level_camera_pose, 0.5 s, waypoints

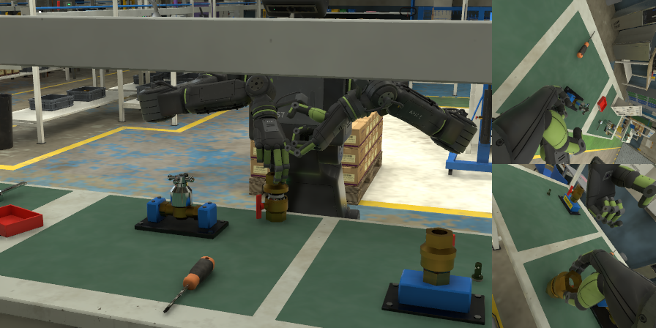R 74 419 1545, 0 100 0, 21 0 -98, 38, tips 14 20 124, 23 73 125, 6 73 125, -10 43 56, -22 42 50. L 83 280 1432, -95 0 31, 16 -86 48, 30, tips 16 -16 107, 16 -78 107, 6 -44 74, -10 -40 65, -21 -39 60. Base. Camera 1410, 0 24 97, 100 0 0
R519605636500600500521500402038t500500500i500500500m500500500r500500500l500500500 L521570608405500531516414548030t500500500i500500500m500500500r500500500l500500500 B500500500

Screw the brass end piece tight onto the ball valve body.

R519607636500600500521500402024t502529492i499486497m499487496l501499500 L521570608405500531516414548031t499501500
